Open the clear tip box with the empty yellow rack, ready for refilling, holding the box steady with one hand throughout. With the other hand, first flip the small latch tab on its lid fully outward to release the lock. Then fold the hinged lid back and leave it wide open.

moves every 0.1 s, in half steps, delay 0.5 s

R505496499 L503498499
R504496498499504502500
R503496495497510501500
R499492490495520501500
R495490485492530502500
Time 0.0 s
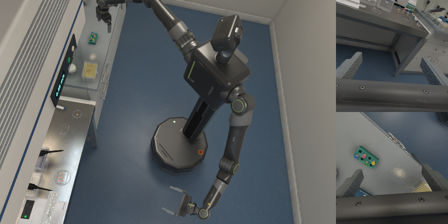C561 R447843589500600500563500423110e517766579 L558878319412526541532470590110e640840357

R492488477486542501500
R488486472482554499497
R484484468480560498500
R484484463480562495500
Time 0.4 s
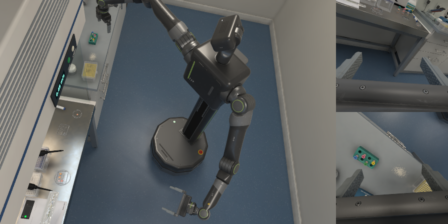C561 R447843588500600499559499419110e517766579 L558878319412526541532470590110e640840357

R485482461479562492500
R486482460476562489500
R486482460475562488500 L503500502
R486482457474562485497
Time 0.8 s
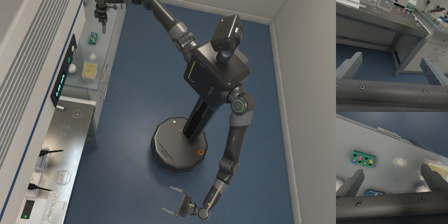C561 R443841583497599488527489404107e516769579 L558878319412526541532470590110e640840357

R487480455474560481500
R488480454474556478500
R487478451475556476500
R486476448474554473500 L503498499
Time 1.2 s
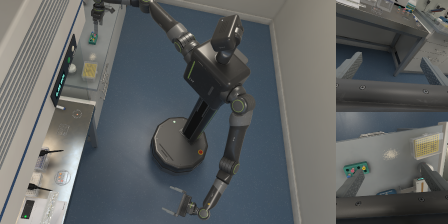C561 R439837574495596473480473406107e514775578 L558878319412526541532470590110e640840357

R488474449473552471500
R489472447471552467497
R490470446473548463500
R491470444474544462500
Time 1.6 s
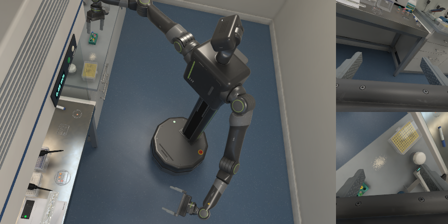C561 R435834565494590457437463431104e511780575 L558878319412526540532470590110e641840357

R493472448476538465500
R496474459480530470500
R499480469486522476500
R500486479491514483500
